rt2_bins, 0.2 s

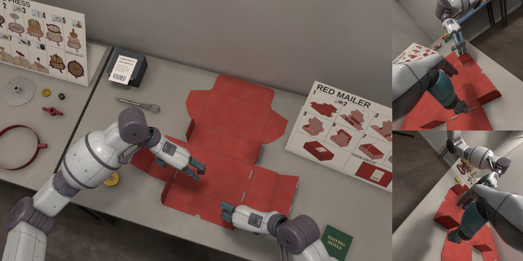R 577 -143 911, 24 17 -96, -2 99 17, 86, tips 22 4 153, 30 111 155, 6 111 154. L 651 94 929, -1 -11 -99, 0 99 -11, 100, tips 22 1 153, 29 -118 157, 5 -121 154. Base. Camera 325 -127 2194, 35 16 -92, 35 -94 -3

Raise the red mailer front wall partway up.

0 125 130 128 121 112 127 111 128 134 128 128 123 128 128 123 128 141 112 125 137 126 127 56 127 125 128 128 129 128 128 130 128 128 128 128
